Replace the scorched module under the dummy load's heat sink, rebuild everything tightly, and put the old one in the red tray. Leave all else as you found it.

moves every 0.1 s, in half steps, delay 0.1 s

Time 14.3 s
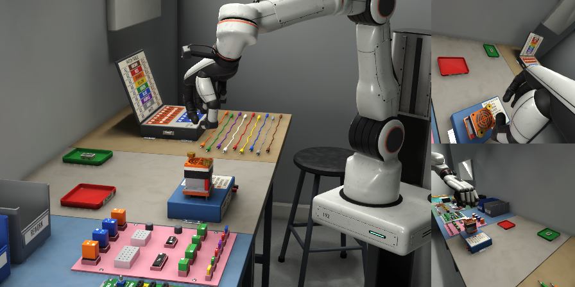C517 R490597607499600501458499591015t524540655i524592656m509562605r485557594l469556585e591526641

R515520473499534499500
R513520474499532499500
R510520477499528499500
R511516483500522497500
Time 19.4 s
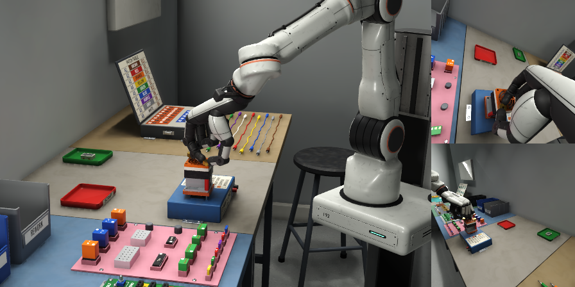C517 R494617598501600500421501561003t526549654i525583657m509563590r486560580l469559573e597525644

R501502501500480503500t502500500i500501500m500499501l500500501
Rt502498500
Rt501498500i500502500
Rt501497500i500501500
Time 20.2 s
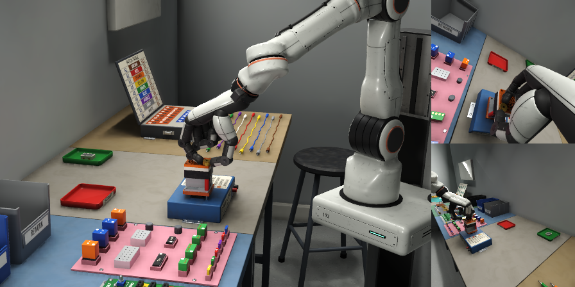C517 R494617598499600500412499547008t528545654i525587657m509563590r486559581l468559574e603524650

R478494488500528500500t498501500m500500508r500496505l501498505
R496496519500532500500t498500500m500500509r500496505l500500504
R525498550500532500500t498500500m500500509r500498504l500501504
R541498532500534500500t495501500m500499505r500500503l501500502
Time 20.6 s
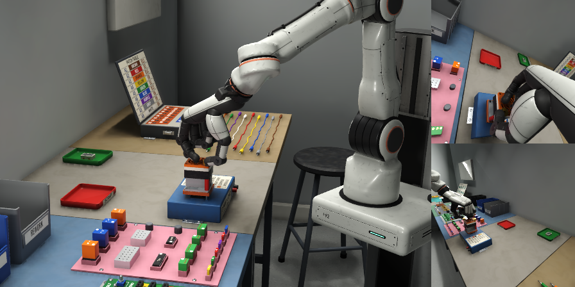C517 R493616599499600500422500563011t530543656i525587657m509562599r486555587l469558578e598524646

R535500492500534500500t494505498m500500503l501499502
R501502452501532499500t498502499i500500499m500500502r500500502l500499502
R465502443501532499500r500500503
R455502478500534497500t501500501l500500502
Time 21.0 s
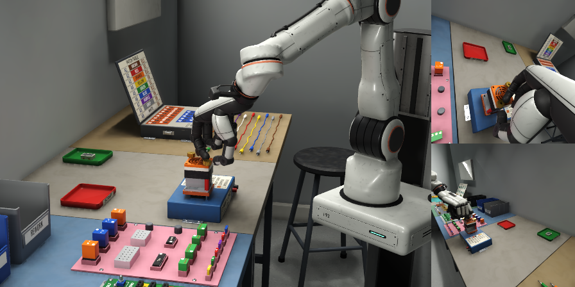C517 R496616596499600500441499581009t524546654i524592658m509562604r486555590l469557581e595525642

R472504521500532497500i501494498m500500501r500501502l501499502
R513500548500532500500i500498500r500501502
R548498545500532500500r500501502
R550498511500534500500t497502499r500501501l501499501
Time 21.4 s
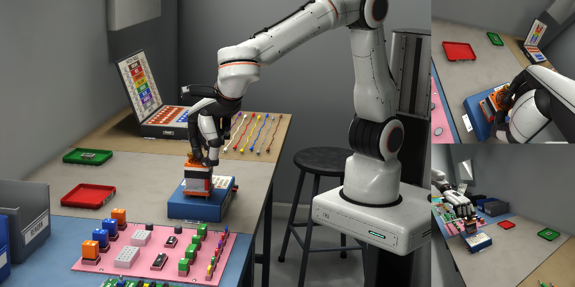C517 R494616600499600500463500593011t528542656i525587657m509561605r486556593l470556584e587528636

R524502474500532500500t497505498
R477500457501532499500
R444500467501530499500
R450502500500518497500
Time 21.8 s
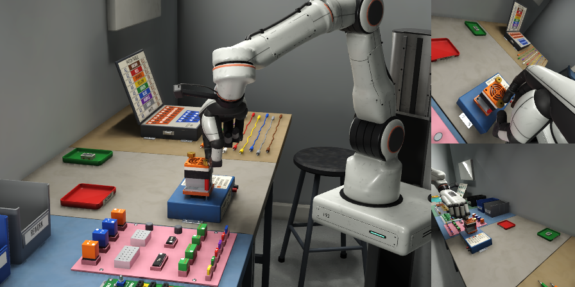C517 R495616595499600500488500599009t524546654i524592658m509561605r486557594l470555584e583530631

R484506529t500499500i501494498
R531498540
R561494529
R552498497
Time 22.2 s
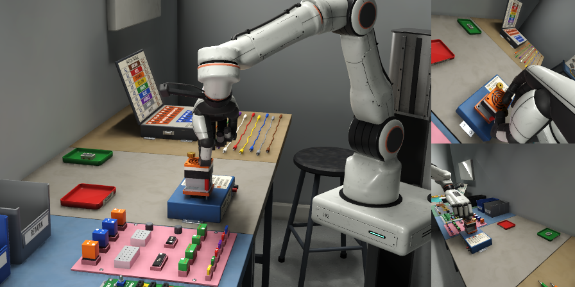C517 R495616600500600500492500600012t527541656i525587657m509561605r486557594l470555584e579531630

R517502470t498506499
R470500462t500502500
R442500474
R451500506
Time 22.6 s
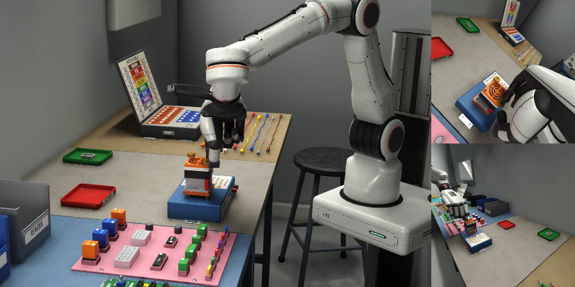C517 R495616595500600501493499600010t524546655i524593658m509561605r486557594l470555584e580531629

R484504532
R531498540499500501500
R561496529
R552498497
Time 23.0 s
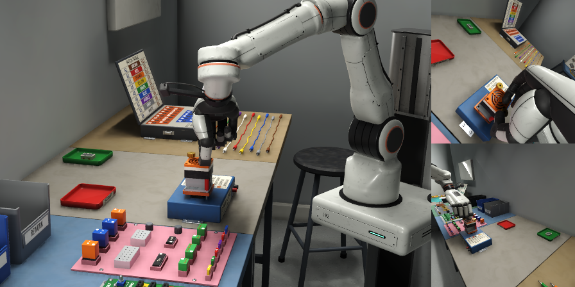C517 R495616600500600499493501600012t528541656i525587657m509561605r486557594l470555584e579531630

R519500471t497506498
R472500460
R441502473t500500499
R449502505t501499500i501496499
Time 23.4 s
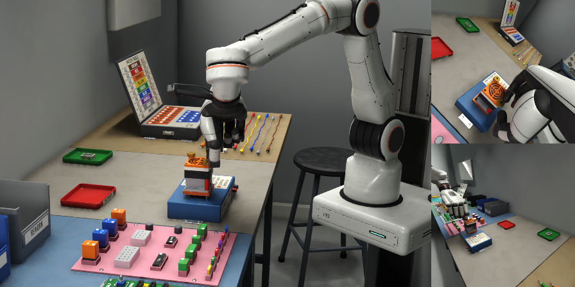C517 R495616595500600501494499600009t524546654i524593658m509561605r486557594l470555584e580531629

R483504530i501492497
R530498541i500498499
R561494532
R552498497
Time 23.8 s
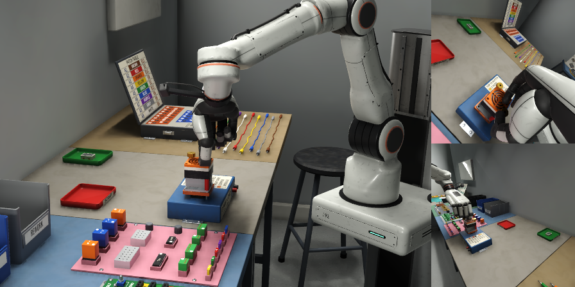C517 R494616600500600499493500600012t528541656i525587656m509561605r486557594l470555584e579531630

R519502471t497506498
R470500462
R441498473t500501500
R452500505
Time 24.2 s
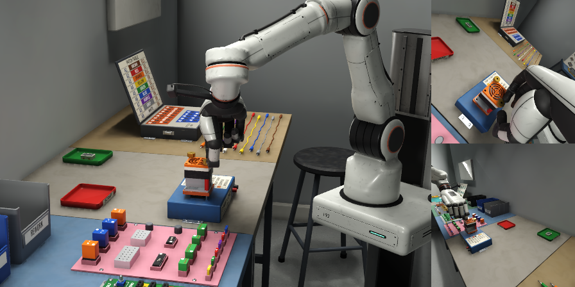C517 R495616595500600501493499600010t524546654i524593658m509561605r486557594l470555584e580531629

R484504532i501493498
R530498541
R561496529
R552498497t496502499i500500501
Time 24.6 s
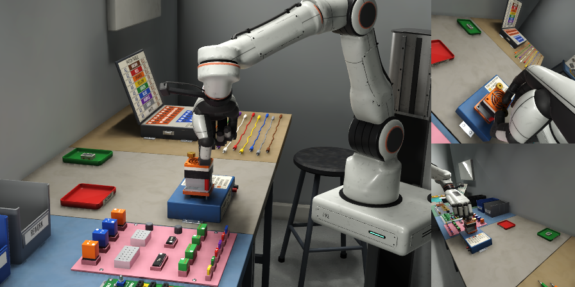C517 R494616600500600499493501600012t529541656i525587656m509561605r486557594l470555584e579531630

R520502472t496506498i500501500
R470500462i500500499
R444500472t500501500i500500499
R469500501t501500500i501496499
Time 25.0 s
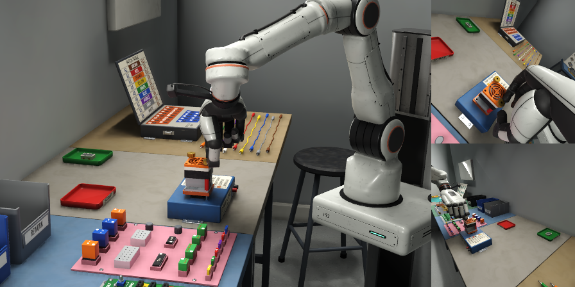C517 R495616595500600500493499600010t524546654i524594658m509561605r486557594l470555584e580531629

R511504521i501492498
R523498522i500495499
Ri500496499
Ri500499500
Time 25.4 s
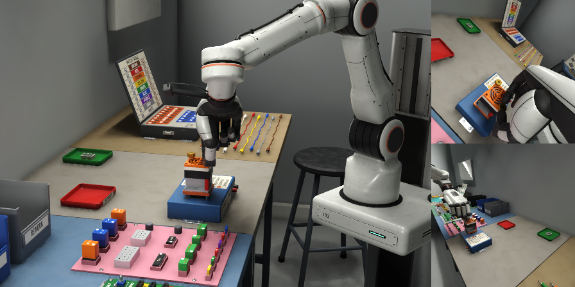C517 R495616598500600500493500600006t524546654i525587656m509561605r486557594l470555584e580531630

Ri500501500
R497500503
R483500506
R475498512
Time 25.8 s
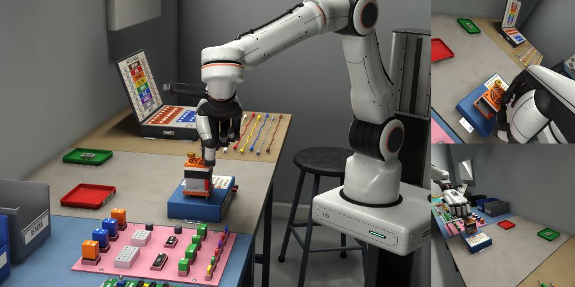C517 R494616598500600500493500600006t525546654i525587656m509561605r486557594l470555584e580531630

R512498519
R552498521
R554500498t496501500
R522502471t495506499
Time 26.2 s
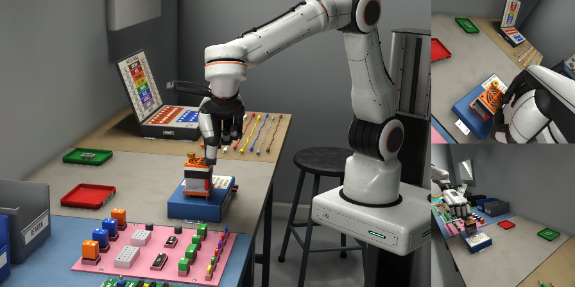C517 R498616600500600500493500600011t526542655i525587656m509562605r486557594l470555584e582530632

R473500461
R442500474t500501500
R449500505t501500500
R484504532i501493498
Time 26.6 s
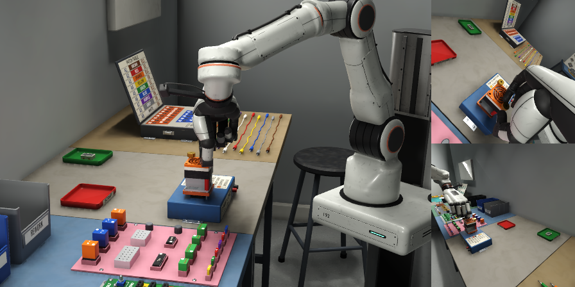C517 R491616595500600500493500600008t524546655i525591657m509561605r486557594l470555584e577532627

R531498543i500498500
R562496530
R552498497
R519500471t496506498
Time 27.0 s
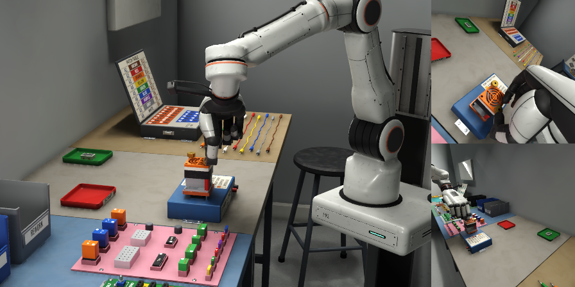C517 R498616600500600500493500600010t526543656i525587657m509561605r486557594l470555584e582530632

R473500461
R442500474
R449502505
R484504532i501493497
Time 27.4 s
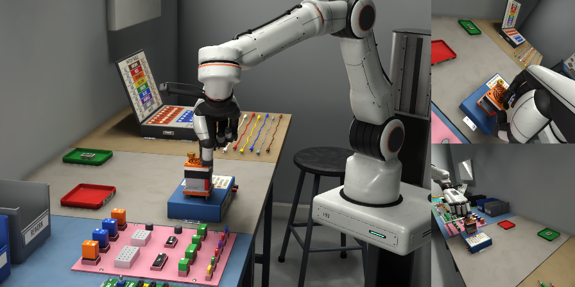C517 R491615595500600500493500600008t524546654i524591658m509561605r486557594l470555584e577532627

R530498541i500498499
R561494529t501499500
R554498498
R520502472t497506498
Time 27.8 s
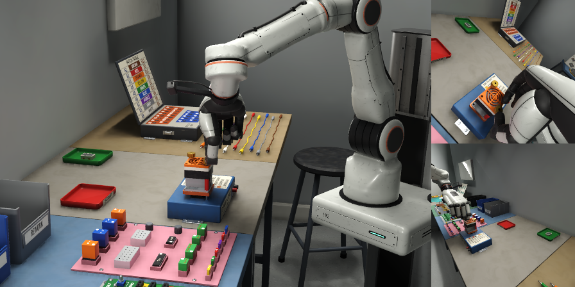C517 R498615600500600500493500600010t525543655i525587656m509561605r486557594l470555584e582530632

R470502462t499502500
R441500473
R449500505
R484502532i501492498
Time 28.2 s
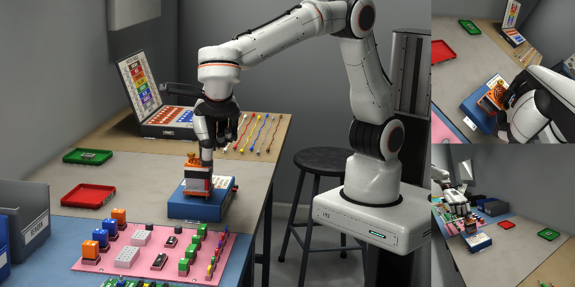C517 R491616595500600500493500600008t524546655i524591658m509561605r486557594l470555584e577532627

R533498541i500498499
R562496530
R549498497i500501500
R516500471t500505498
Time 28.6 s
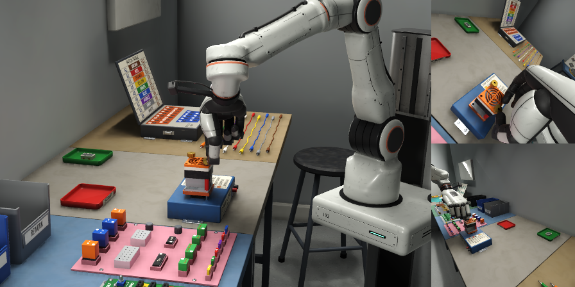C517 R498616600500600500493500600009t524544655i525587656m509561605r486557594l470555584e582530632

R470500462t500501499
R442500474
R454502506
R487504532i501493498
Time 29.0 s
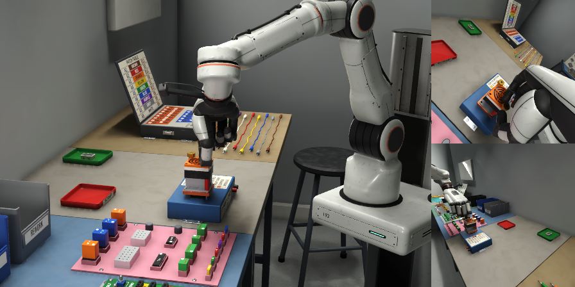C517 R491616595500600500493500600008t524546654i525591657m509561605r486557594l470555584e577532627

R530496541
R558496532i500499500
R533498503
R489498482t500503499i500503500
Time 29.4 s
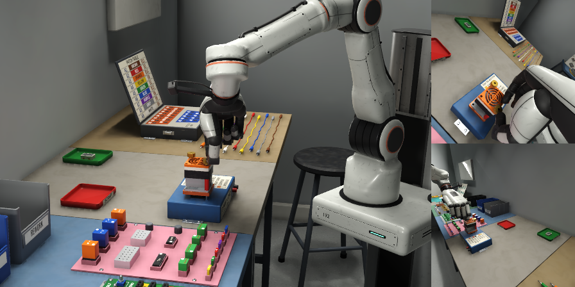C517 R498616600500600500493500600010t524543655i525587657m509561605r486557594l470555584e582530632

R479486481
R490476496t501499500
R488478522t500499500
R475488542
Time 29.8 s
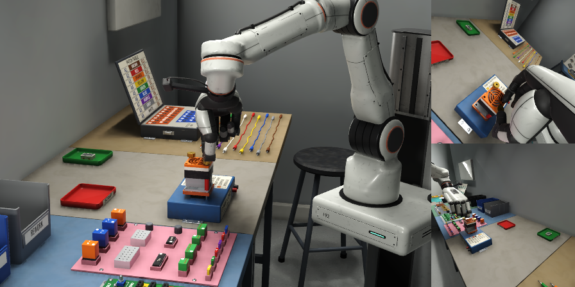C517 R494612598500600500493500600010t524544654i525590656m509561605r486557594l470555584e580531630

R464496557
R458498560
R469502545
R483508528
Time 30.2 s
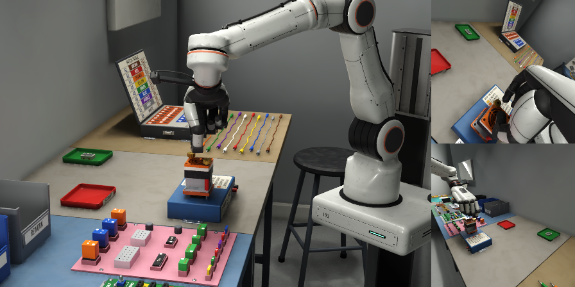C517 R486612610500600500493500600010t524544654i525590656m509561605r486557594l470555584e579530633

R493522513t500503499i500497499m500500499r500500499l500500499
R499528504t500501500i500498500m500500501r499500500l500500501
R501520501t500504499i500497499m500500499r500500499l500500499
Rt500499501i500500501m500500501r500500501l500500501
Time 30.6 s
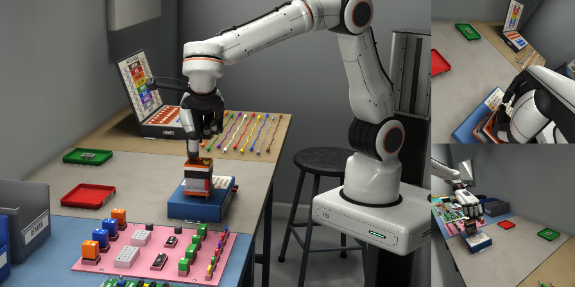C517 R485617612500600500493500600008t524545654i525588656m509561605r486557593l470555585e577531634

hold
Rt500500501i500498501
Rt500504500i500495500
Rt500505500i500494500
Rt500504500i501494500
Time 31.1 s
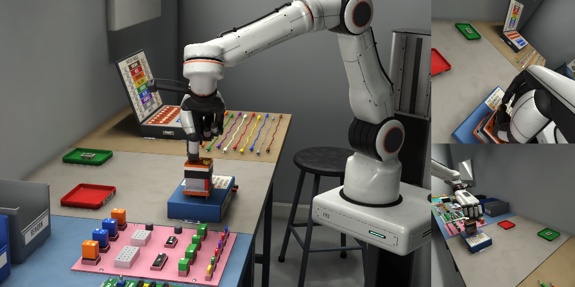C517 R485617612500600500493500600006t524546655i525586657m509561605r486557594l470555585e577531634

Rt501504498i501494497m500501499r500501499l500500499
Rt502515492i503484490m500500496r500501496l501501497
Rt503525485i505475483m500499495r500500496l501501496
Rt504528485i506474483m500500495r500500496l501501496
Rt504529484i506473483m500500495r500500496l501501496
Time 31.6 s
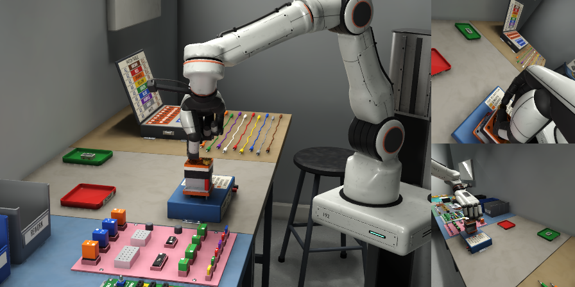C517 R485617612500600500493500600002t525549654i525583656m509561602r486557591l470556582e577531634

Rm500500495r500500496
Rm500500496r500501496l500501497
Rm500500496r500501496l500501497
Rm500500496r499501496l500501497
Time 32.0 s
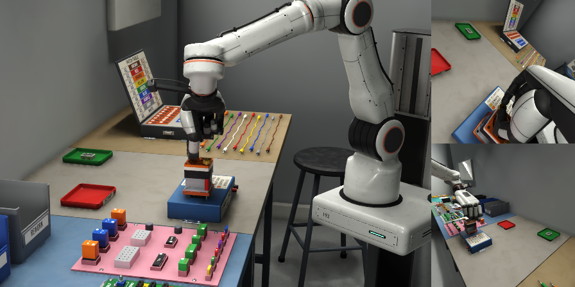C517 R485617612500600500493500600001t525549654i525583657m509561596r486557586l470557578e577531634

R501498501500496500500
R501500501500472500500m500501497r499501497l500501497
R500500503500446500500
R499500504500422500500
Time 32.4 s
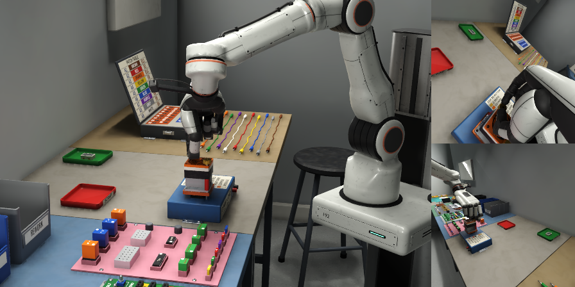C517 R485617612500600500484500599001t526550654i525584657m509562591r486558582l469559574e580530635

R497502503500406500500t501528484m500502499r500502498
R497502503499400501500
R499502501500406503500t500523488i505477487m500501499r500501499
R499502501500442503500t501509496i502491496m500499500r500499500
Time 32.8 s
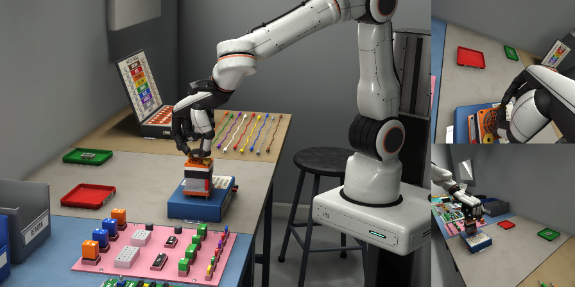C517 R485617613501600500427501568003t526549655i525583657m509564589r486560580l469559573e596524646

Rt502499500i500500501r500499501
R500502500499498501500t502498500i500501500m500499501
Rt501498500i500502500
Rt500498500i499502499
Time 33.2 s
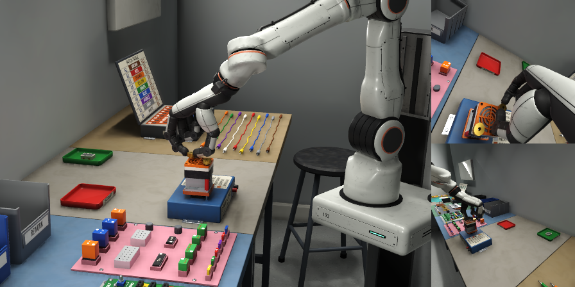C517 R484617613500600500411500546005t527548655i525585657m509563590r486559580l469559573e602524650

R501500501i500502500
Ri500501500
R500498500500502500500t500501500
R487496491500512500500t499500500i500501500m500499506r500499503l500499502
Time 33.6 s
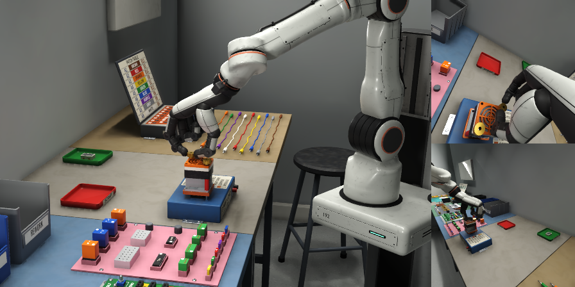C517 R484617613500600500412500547008t527546655i525587657m509563590r486559580l469559573e603524650

R477494484500526500500t498500500m500498510r500498508l501497508
R494496516500532500500m500500509
R522498550500534500500t498500500m499500507r500499505l500499504
R538498535500534500500m499501505r500500503l500500502
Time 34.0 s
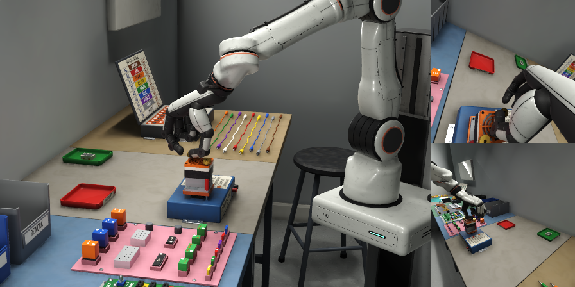C517 R482616613500600499422500563011t530543656i525588657m509562600r486557588l470556580e597524647

R538502494503532500500t495505499r500500503l500500502
R505502456501532499500r500500503l501500502
R469500442501534499500t500500499m500500501r500500503l501500502
R458502475501532499500t501500500i500498499m500500501l501500502
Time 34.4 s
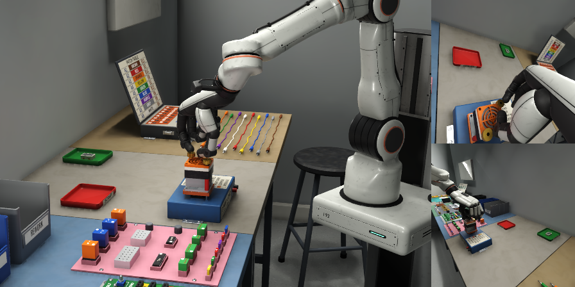C517 R486616611499600500441500581009t524546655i524592658m509562604r486557592l469556582e595525645

R469506515500532497500i501494498l500499502
R509500546499532499500i500497499m500500501
R547498549500532500500i500499500
R550498514500532500500
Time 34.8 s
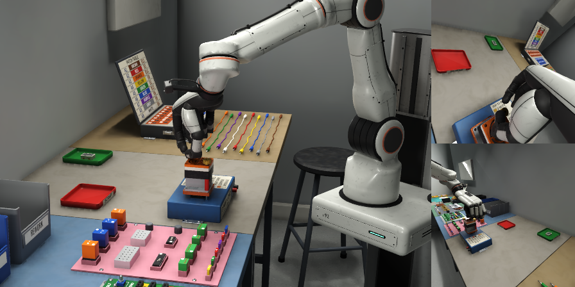C517 R484616614500600499462500593011t528542656i525587657m509562605r486557593l469555584e585527639

R527500476501534499500t497505498
R481500455501534499500r500500501
R445502462501530499500
R449502496500518497500t500499500
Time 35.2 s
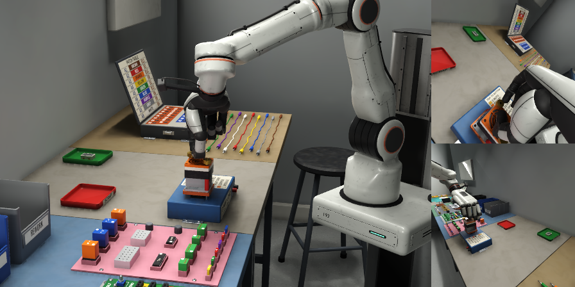C517 R485616610499600500487500599009t524546654i524592658m509562605r486557594l469555584e581529635

R480506528i501493498
R527498541i500498499
R562496533499500501500
R555498499
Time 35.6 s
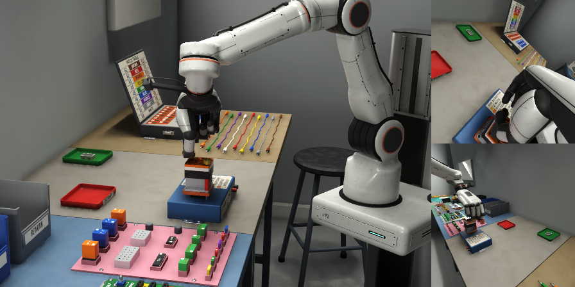C517 R484616614500600499492500600012t528541656i525588657m509562605r486557594l469555585e576531634

R522500471t497506498
R474500460t500502500
R442500471
R449502502
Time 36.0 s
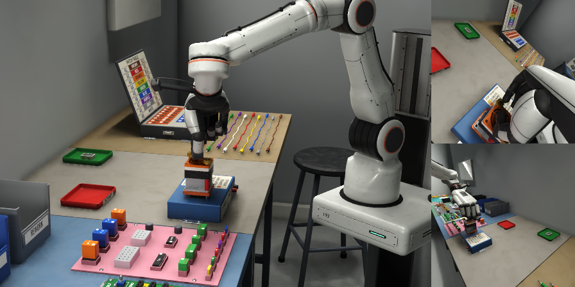C517 R485616610499600500493500600010t524546654i524593658m509562605r486557594l469555585e578530633

R480506528i501493498
R526498540
R559494533i500499500
R554496501
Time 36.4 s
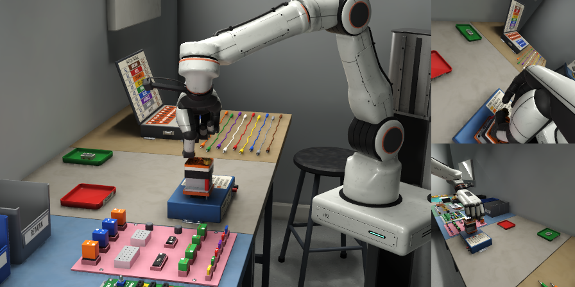C517 R484616614500600499493501600012t528541656i525588657m509562605r486557594l469555585e576531634

R523500472t497506498
R474502460
R444502470
R451500503t500499500
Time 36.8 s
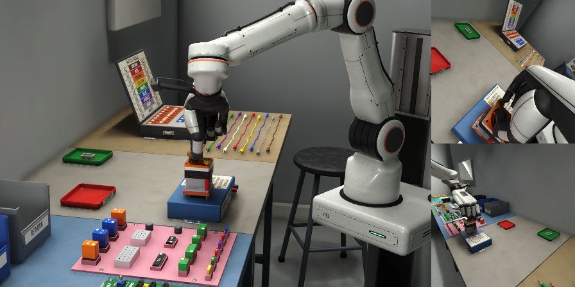C517 R485616610499600500493500600010t524546655i524593658m509562605r486557594l469555585e578531633

R480502530t500499500i501492497
R526498540i500497499
R561496532i500499500
R555498499
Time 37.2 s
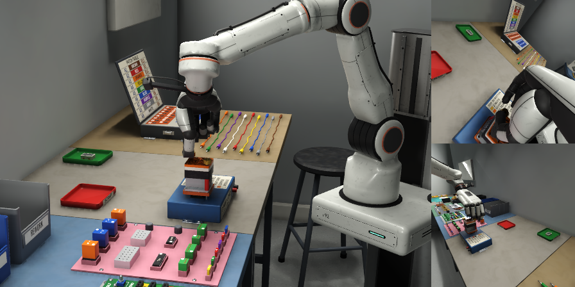C517 R484616614500600499492501600012t528541656i525588657m509562605r486557594l469555585e576531634

R523502472t497506499
R474500460
R442500471t500501500
R451500503
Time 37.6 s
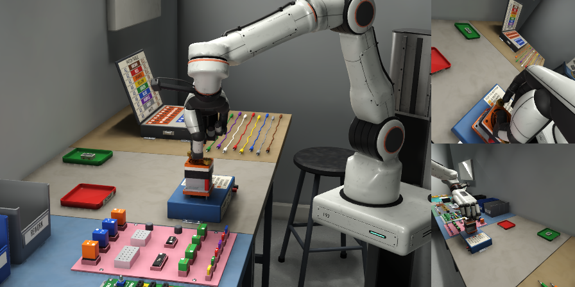C517 R485616610499600500493500600010t524546655i524593658m509562605r486557594l469555585e578530633

R481504529i501492497
R527498541i500497499
R559496533i500499500
R554498501
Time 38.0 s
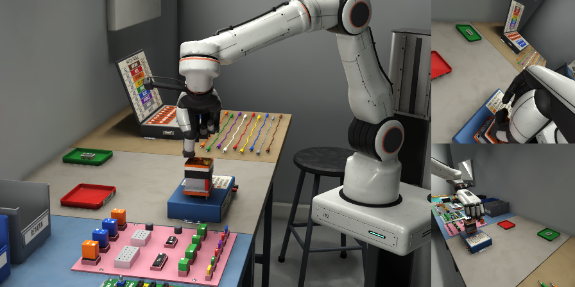C517 R484616614500600499492501600012t528541656i525587657m509562605r486557594l469555585e577531634

R523500472t497506498
R474500460t500502499
R444500470
R465502500t501499500
